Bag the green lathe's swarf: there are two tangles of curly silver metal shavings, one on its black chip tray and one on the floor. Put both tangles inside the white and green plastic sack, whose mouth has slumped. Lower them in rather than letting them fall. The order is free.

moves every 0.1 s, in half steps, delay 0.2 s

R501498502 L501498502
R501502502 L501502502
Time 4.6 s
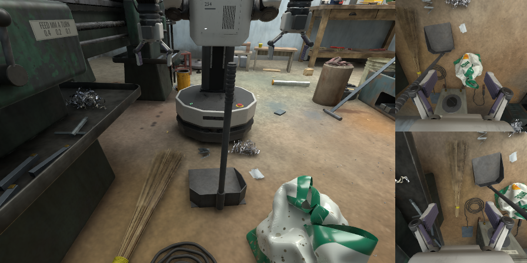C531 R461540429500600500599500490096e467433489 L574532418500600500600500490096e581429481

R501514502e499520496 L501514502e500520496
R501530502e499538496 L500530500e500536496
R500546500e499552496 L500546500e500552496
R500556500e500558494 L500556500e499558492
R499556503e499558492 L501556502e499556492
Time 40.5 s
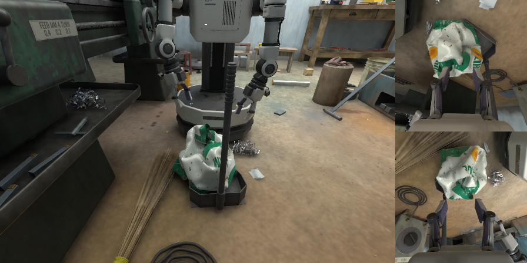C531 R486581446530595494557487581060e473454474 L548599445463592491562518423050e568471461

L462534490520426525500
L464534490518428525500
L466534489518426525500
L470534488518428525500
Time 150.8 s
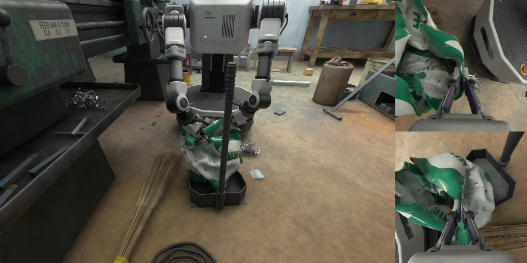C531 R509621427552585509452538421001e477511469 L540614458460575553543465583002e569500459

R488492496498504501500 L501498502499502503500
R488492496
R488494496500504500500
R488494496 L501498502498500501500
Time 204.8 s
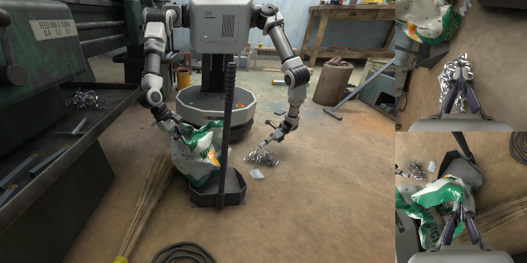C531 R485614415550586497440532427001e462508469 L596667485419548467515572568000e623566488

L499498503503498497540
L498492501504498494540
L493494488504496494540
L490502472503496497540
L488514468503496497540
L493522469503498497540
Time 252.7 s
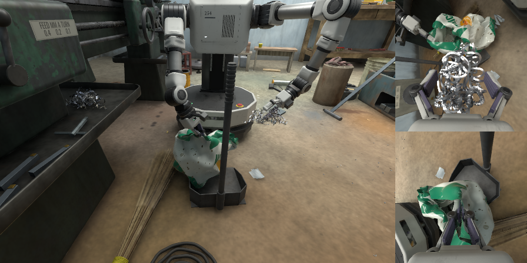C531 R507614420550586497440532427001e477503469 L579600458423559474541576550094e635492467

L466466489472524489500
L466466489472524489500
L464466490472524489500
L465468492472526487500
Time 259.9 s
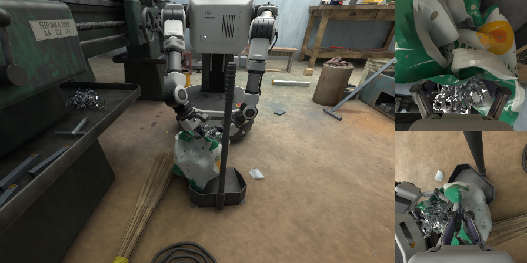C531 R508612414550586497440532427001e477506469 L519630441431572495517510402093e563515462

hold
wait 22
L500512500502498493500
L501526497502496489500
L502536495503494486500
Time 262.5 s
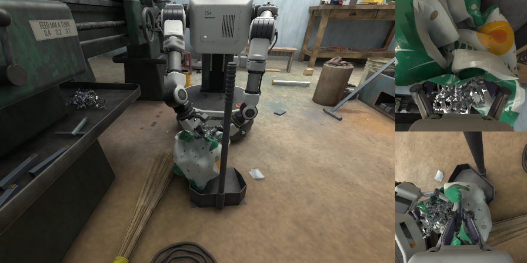C531 R508612414550586497440532427000e477506469 L519631441432573495518510402093e563515462

L502536495503494486500
L502534495503494486500
L504534499503492486500
L504524500
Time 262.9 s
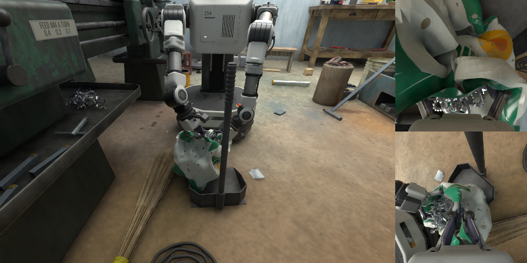C531 R508612414550587498440533427001e477507469 L519638440438579494521509403093e561519463

L501510502503496497500
L501500502
L501498502
hold
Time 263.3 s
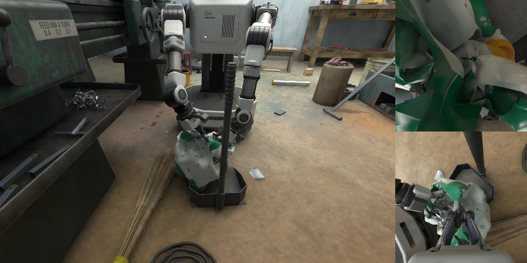C531 R508611414550586497440532427001e477506469 L519641440442581494525510404093e561521464

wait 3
L500504500
L500508500
L501512502
L501512502
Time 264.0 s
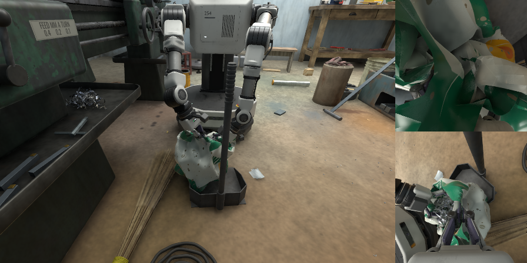C531 R508612414550586497440532427001e477506469 L520642440442581494525510404093e561522464

L501514502
L501512502
L500512500
L501512502
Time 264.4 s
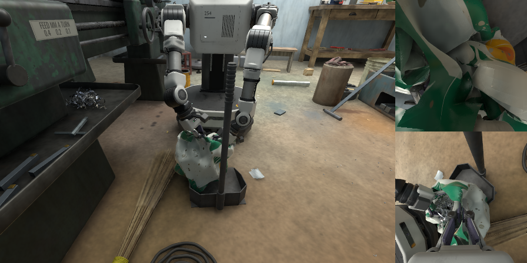C531 R508612414550586497440532427001e477506469 L520644440442581494525510404093e562525464

L501512502
L501512502
L500512500
L500512500
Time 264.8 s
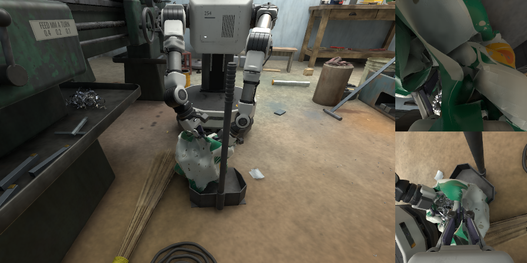C531 R508612414550586497440532427001e477506469 L520647440442581494525510404093e562528465

L500512500
L501512502
L501512502
L501510502
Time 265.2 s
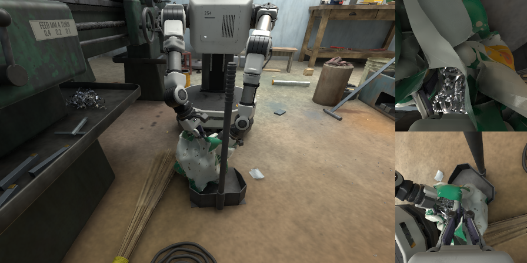C531 R508612414550587497440532427001e477506469 L520649439442581493525510404093e563530466

hold
hold
R501498502 L501496502
hold
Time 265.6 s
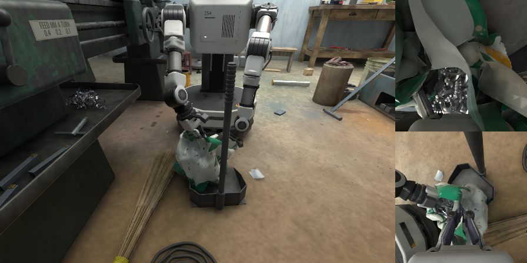C531 R508612414550587497440532427001e477506469 L520651439442581493525510404093e563532466

hold
hold
hold
hold
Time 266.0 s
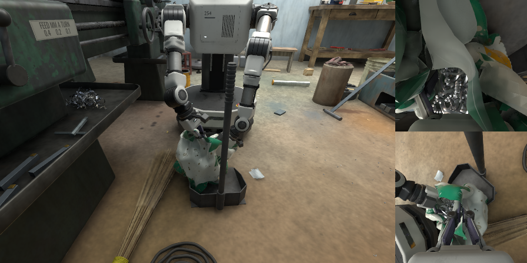C531 R508612414550586497440532427001e477506469 L520650439442581493525510404093e563532466

hold
hold
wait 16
L492500496
L485504488
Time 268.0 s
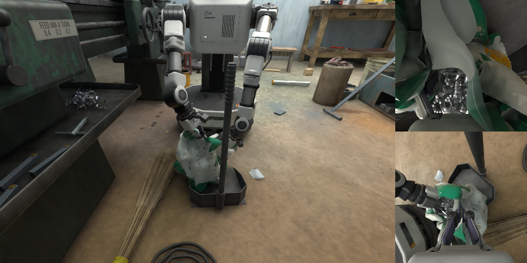C531 R508612414550586497440532427001e477506469 L520650439442581493525510404093e563532466

L479506484
L479506484
L479506484
L482504485
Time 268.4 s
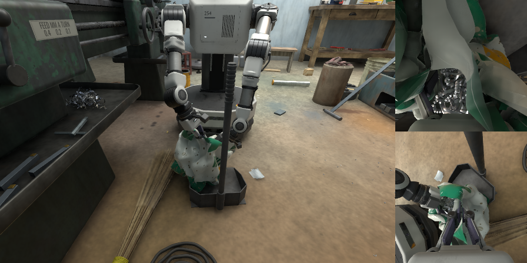C531 R508612414550586497440532427001e477506469 L516652437442581494525510404093e562535468

L488502490
hold
hold
hold
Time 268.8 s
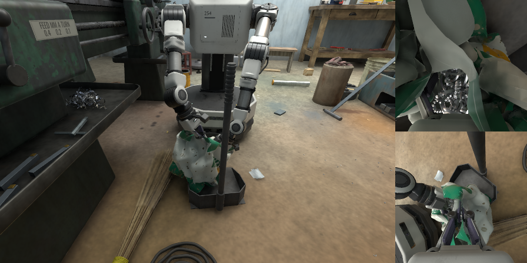C531 R508612414550586497440532427000e477506469 L514653435442581494525510404093e562538469

hold
hold
L499498503500500500510
hold
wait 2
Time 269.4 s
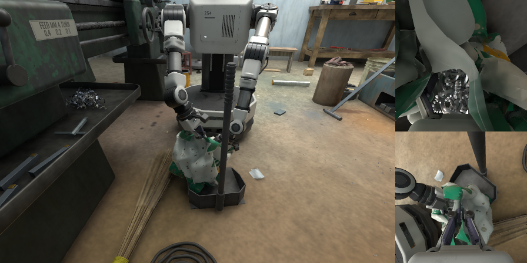C531 R508612414550586497440532427001e477506469 L514652435442581493525510404096e561537469

hold
hold
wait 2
L509488501501500502500
L518476502
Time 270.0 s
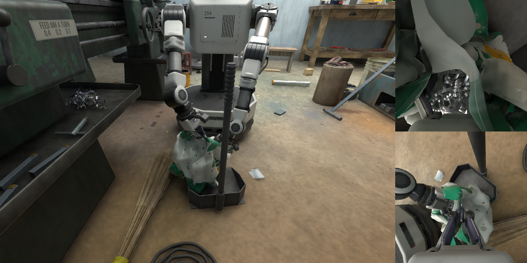C531 R508612414550587497440532427000e477506469 L514652435442581493525510404096e561537469

L525468504
L525466504
L527468503
L527466503
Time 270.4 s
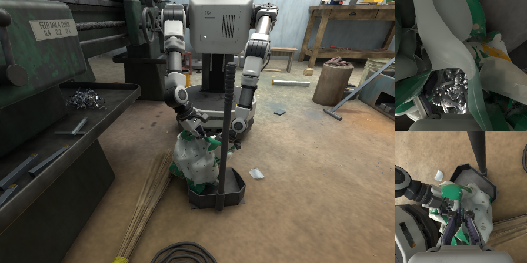C531 R508612414550586497440532427001e477506469 L517648435442581493525510404096e563531466

L527466503
L525466504
L525466504
L525466504
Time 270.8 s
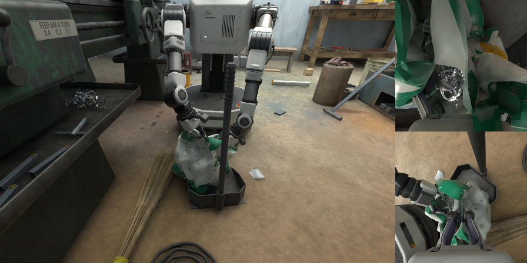C531 R508612414550586497440532427001e477506469 L522643435442581493525510404096e564523463

L525468504
L522472502
L513480501
hold
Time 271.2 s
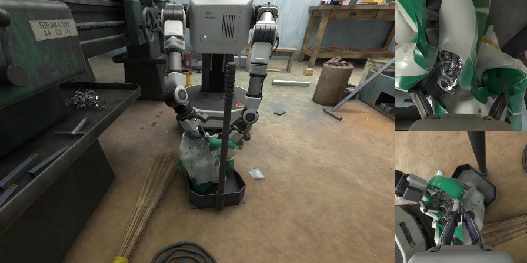C531 R508612414550586497440533427001e477506469 L527637435442581493525510404096e566517461

hold
L501498502
hold
hold
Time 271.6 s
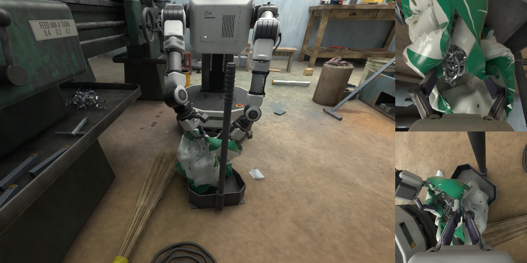C531 R508612414550586497440532427001e477506469 L528635435442581494525510404096e567516461

hold
hold
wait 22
L500498500500500500490
L500498500500500500490
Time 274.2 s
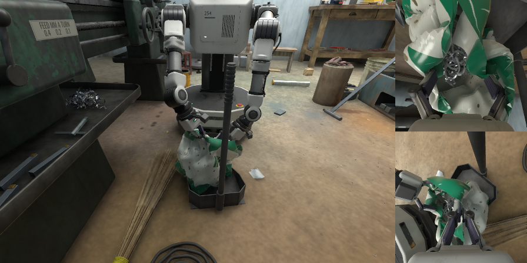C531 R508612414550586497440532427000e477506469 L528635435442581494525510404096e567516461

L501498502500500500490
L501498502500500500460
L501498502500500500460
L500498500500500500464
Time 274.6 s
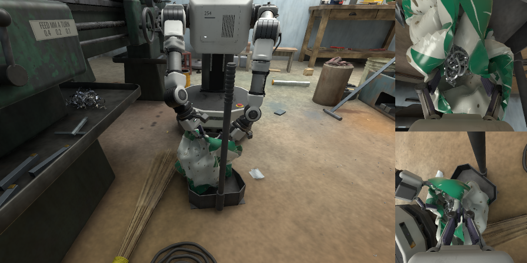C531 R508612414550586497440532427001e477506469 L528635435442581494525511404072e567516461

hold
hold
L501488502
L503470503
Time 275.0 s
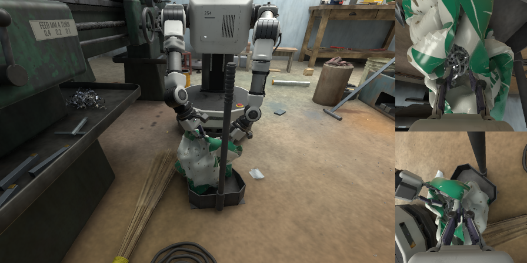C531 R508612414550586497440532427001e477506469 L528635435442581494525511404036e567516461

L506448504
L507434506
L509428507500498500500
L512430508504494500500
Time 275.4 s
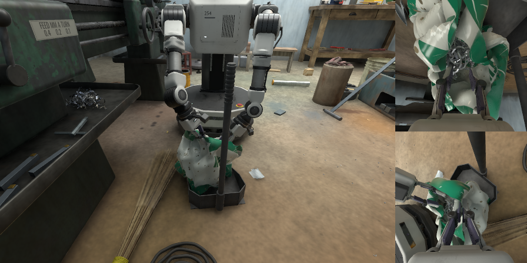C531 R508612414550586497440532427001e477506469 L529627436442581494525510404036e566507460

L518440508509486501500
L522460509513478501500
L526480512515472501500
L528490513517468500500
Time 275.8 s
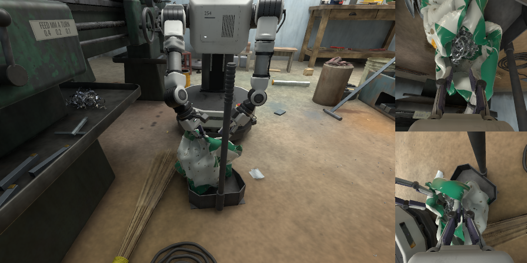C531 R508612414550586497440533427001e477506469 L532616437442581492533515407036e567495460

L528492513519466499500
L530492512519464499500
L528492513519464499500
L528492513519466499500
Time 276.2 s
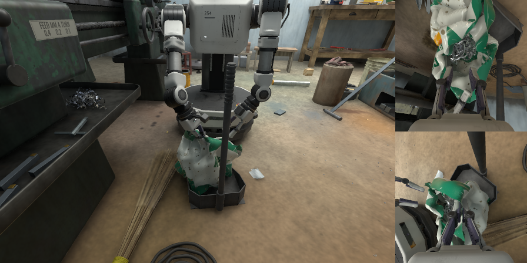C531 R508612414550586497440532427001e477506469 L537614439444582489552525419036e569492460

L528492513519466499500
L530492512519466499500
L530490512519466499500
L528490513519466499500
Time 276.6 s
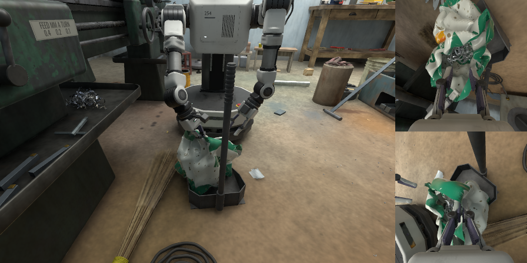C531 R508612414550586497440532427001e477506469 L543613441447584487569534436036e572489459

L528492513519466499500
L528492513517466500500
L530492512517466500500
L528490513517466500500
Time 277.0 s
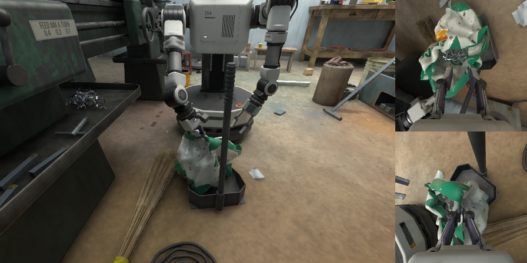C531 R508612414550586497440532427000e477506469 L549611444450586486582541461036e575487459

L528492511519466499500
L526492512516468498500
L523494511515472499500
L518494508511480500500
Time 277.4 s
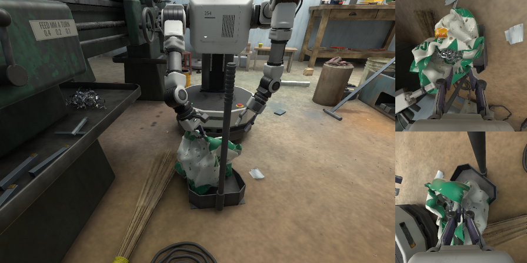C531 R508612414550586497440532427000e477506469 L554610446454588485589544485036e579484459

L513496506508486499500
hold
hold
L498498501500500500500
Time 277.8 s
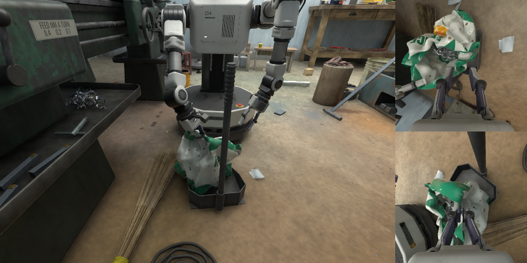C531 R508612414550586497440532427000e477506469 L557610447455588485590544495036e581483459

hold
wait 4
L495498498504490505514
L489496493510478511500
L479494489516462520500
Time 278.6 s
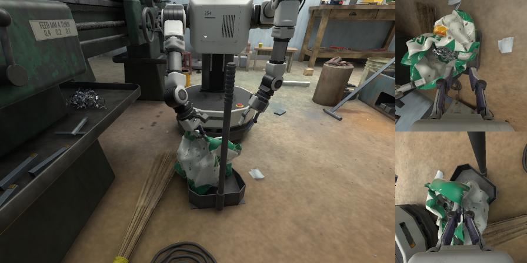C531 R508612414550586497440532427001e477506469 L556610447455588485589545497039e581483459

L473490484522452524500
L468490482525442527500
L465488479526438531500
L465488479527436533500
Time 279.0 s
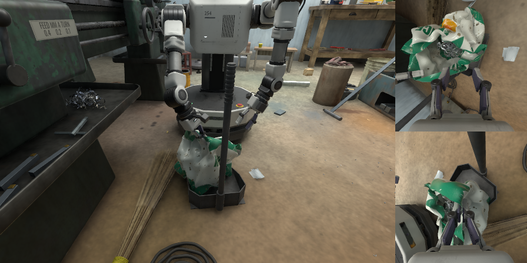C531 R508612414550586497440532427001e477506469 L552609444449584483581554523050e580484459

L465488479527434533500
L465490479529434532500
L465490479529436532500
L466488476527436533500
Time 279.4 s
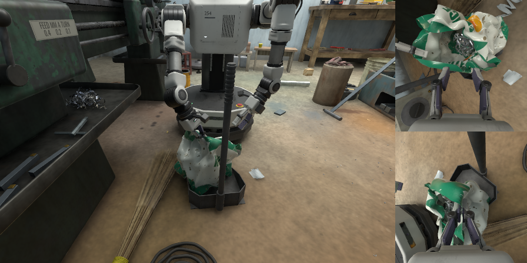C531 R508612414550587497440532427001e477506469 L545607440441577474550560563050e576487459

L466488478527436533500
L469490480526438531500
L470494481523446528500
L466506478516460520500
